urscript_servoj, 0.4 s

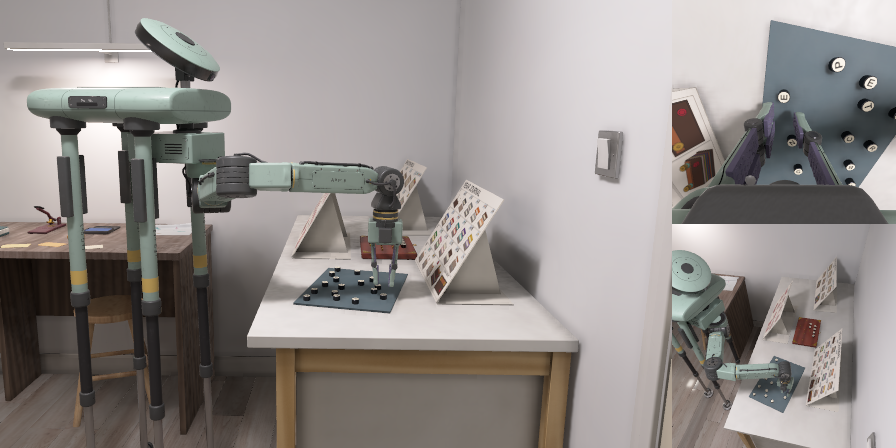R joints 58 104 -93 91 105 -87 111, 763 -116 56, 0 1 -100, -98 -19 0, 25. Torso joints 609. Base. Camera 1022 -1515 462, -26 95 -19, 96 27 1
servoj([1.0159, 1.8162, -1.6244, 1.5846, 1.8245, -1.5145, 1.9300])
rq_move(202)
set_torso([0.609])
set_base([0.000, 0.000, 0.0000])

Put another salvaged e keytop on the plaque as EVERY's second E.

servoj([1.0326, 1.7964, -1.6328, 1.5583, 1.7988, -1.5137, 1.8955])
